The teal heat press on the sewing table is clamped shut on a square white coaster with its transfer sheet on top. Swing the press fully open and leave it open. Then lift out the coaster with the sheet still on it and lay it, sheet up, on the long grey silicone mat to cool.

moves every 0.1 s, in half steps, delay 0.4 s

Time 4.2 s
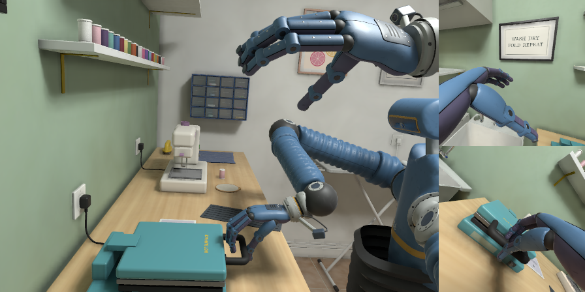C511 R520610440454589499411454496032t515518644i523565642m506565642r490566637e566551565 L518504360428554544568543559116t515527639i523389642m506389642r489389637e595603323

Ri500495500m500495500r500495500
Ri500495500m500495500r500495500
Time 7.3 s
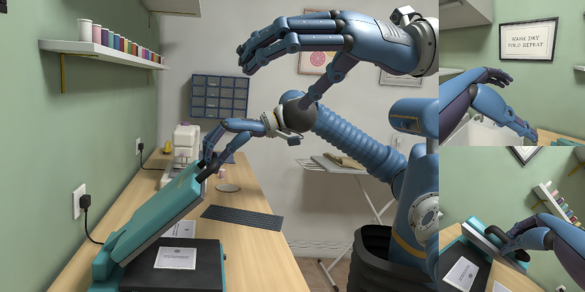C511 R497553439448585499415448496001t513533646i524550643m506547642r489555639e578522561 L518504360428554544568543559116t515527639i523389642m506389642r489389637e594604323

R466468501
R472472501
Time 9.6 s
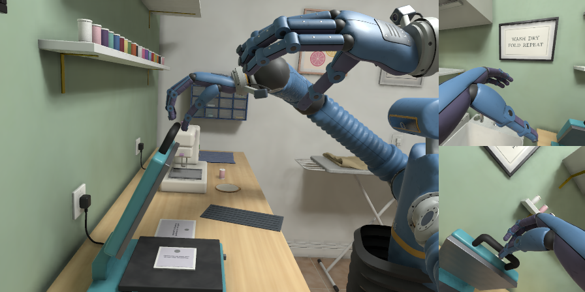C511 R479527438443582499418443497027t514521646i524563642m506562642r490564638e582516552 L519504360428553544568543559116t515527639i523389642m506389642r489389637e594603323

R566570505502500478500t500488498i500511500m500511500r500511500
R532590503501500476500t500488498i500511500m500511500r500511500
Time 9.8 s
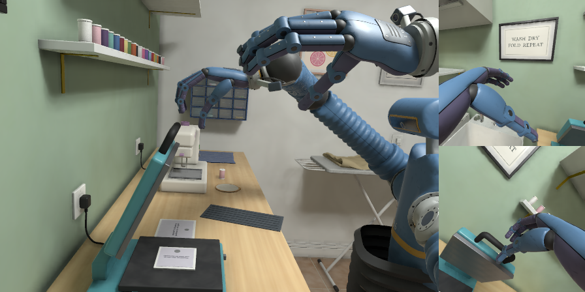C511 R487526439446584499416446497045t515510644i523570642m505571641r490570638e585511554 L518504360428554544568543559116t515527639i523389642m506389642r489389637e594603323

R498602502501500474500t500489501i500511500m500511500r500511500
R474600501501500476500t500490500i500511500m500511500r500511500
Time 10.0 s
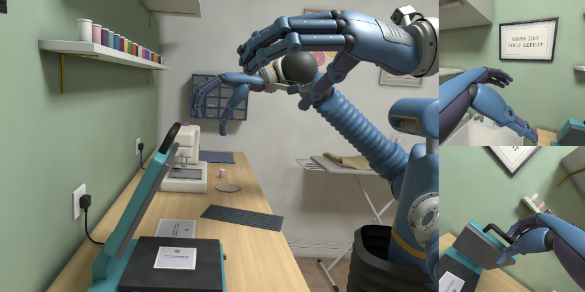C511 R498530439450587498413450497057t515504643i523576642m506576642r490576638e589507558 L519504360428553544568543559116t515527639i523389642m506389642r489389637e594603323

R464600503500500478500t500488499i500511500m500511500r500511500
R462600503500500480500t500488497i500511500m500511500r500511500
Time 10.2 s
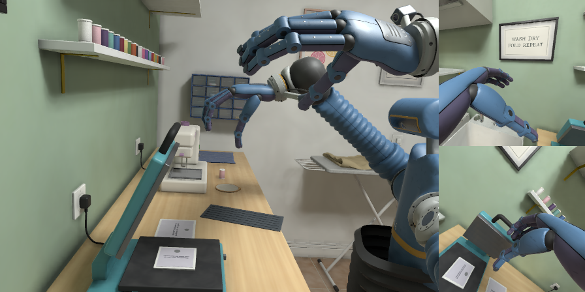C511 R504538439457590499410457497071t515497642i523583642m506583642r490584638e589507560 L519504360428554544568543559116t515527639i523389642m506389642r489389637e594603323

R462598503502500480500t500488497i500511500m500511500r500511500
R460598501502500480500t500492497i500511500m500511500r500511500e453588473
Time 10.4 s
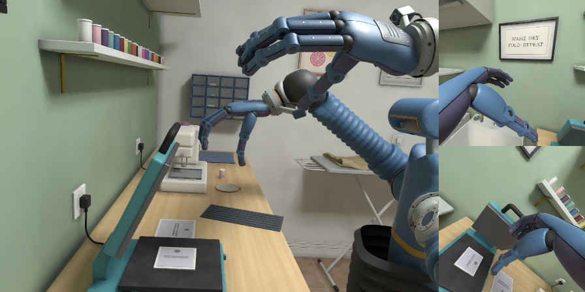C511 R503550439466594499406466496085t515490643i523590642m506590642r490591638e585512560 L518505360428554544568543559116t515527639i523389642m506389642r489389637e594603323

R460598501500500480500i500509500m500509500r500509500e453594473
R460600503500500480500i500505500e459588469
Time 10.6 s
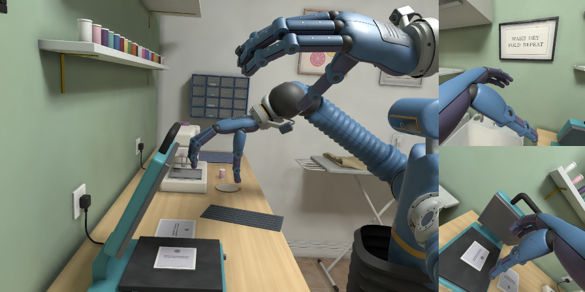C511 R499560439473596499404473497099t515483642i523597642m506597642r490598638e581518559 L518505360428554544568543559116t515527639i523389642m506389642r489389637e594603323

R462590503500500482500
R468580503502500484500
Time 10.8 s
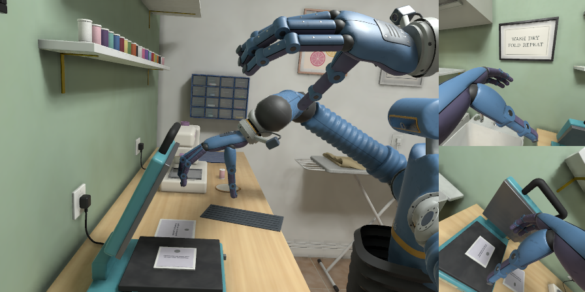C511 R495571440480598500402480496113t515476640i523604642m506604642r489605638e577524558 L518504360428554544568543559116t515527639i523389642m506389642r489389637e594603323

R478560500502500488500
R486538502500500492500
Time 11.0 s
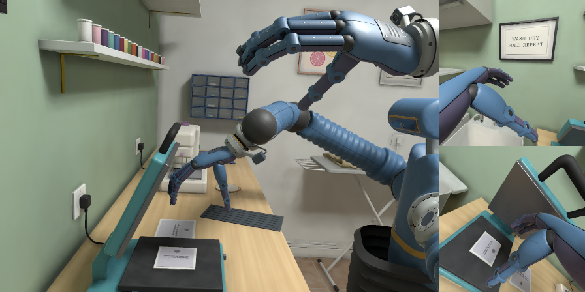C511 R491582439488599500401488496116t515474639i523610642m506610642r489611638e572534557 L518505360428554544568543559116t515527639i523389642m506389642r489389637e595603323

R494516502
R500504502
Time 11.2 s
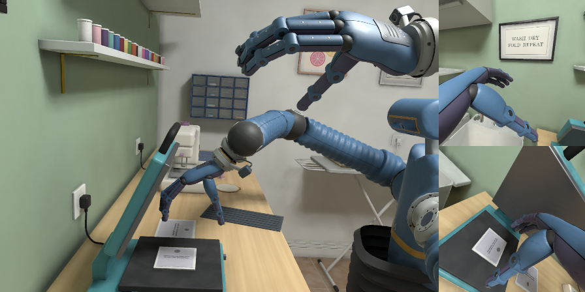C511 R487592440494600500400494496116t515473639i523611642m506611642r489612638e569541555 L518504360428554544568543559116t515527639i523389642m506389642r489389637e595603323

hold
hold
